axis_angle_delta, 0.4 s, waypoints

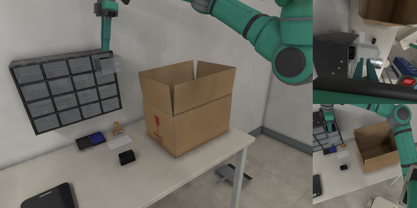R 224 654 515, -16 16 -97, -71 -71 -1, 13. Camera -505 265 603, 88 23 -41, 22 -97 -7

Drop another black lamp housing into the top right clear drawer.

position: -6.8 -1.9 1.0; rotation: -0.29 -0.33 0.90 9.0; gripper: 5.3
